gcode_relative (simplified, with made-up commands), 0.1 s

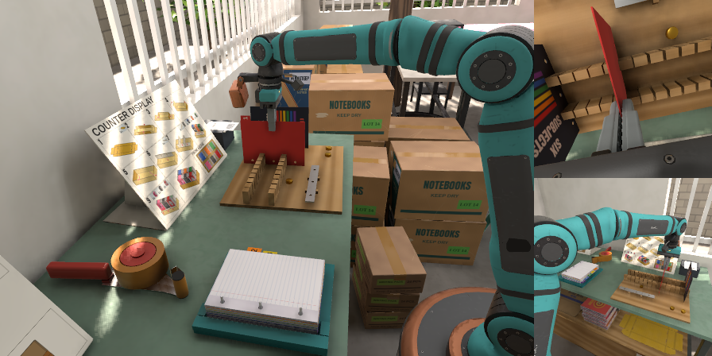R 578 -526 962, 1 2 -100, 28 96 3, 1. Base. Camera 669 472 1369, -5 -86 -51, -99 9 -5

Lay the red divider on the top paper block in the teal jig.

G91 G1 X0.0 Y-0.4 Z4.3 A0.0 B0.0 C0.0 S0.0
